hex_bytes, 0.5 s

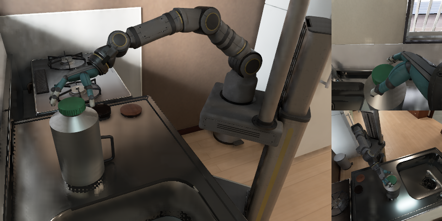R -231 382 608, 1 67 -74, -99 -9 -9, 81, tips 13 -10 103, 18 89 104, 4 90 105. Camera 632, 2 55 84, 100 -4 0

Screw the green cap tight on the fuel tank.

7FD80C7F69FC847612000800800800800800800800800800
